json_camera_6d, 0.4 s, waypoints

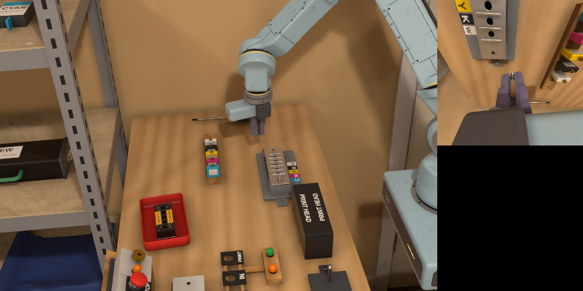R 99 -39 1466, 6 82 57, -95 23 -22, 7. Base. Camera 1755, -7 -82 -57
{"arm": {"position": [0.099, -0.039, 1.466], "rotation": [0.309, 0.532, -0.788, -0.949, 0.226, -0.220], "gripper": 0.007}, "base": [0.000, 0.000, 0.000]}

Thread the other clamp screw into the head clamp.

{"arm": {"position": [0.135, -0.019, 1.453], "rotation": [0.378, 0.505, -0.776, -0.923, 0.268, -0.275], "gripper": 0.000}, "base": [0.000, 0.000, 0.000]}
